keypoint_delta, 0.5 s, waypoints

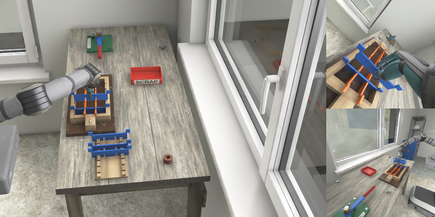R -290 1040 1478, -1 100 8, -13 -8 99, 0, tips 13 32 104, 20 45 105, 5 45 106. Base. Camera 1151, 1 60 80, 100 -1 0

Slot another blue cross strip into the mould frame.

R487522536501500496500499505t501513495i499495497m500492496 B500500500
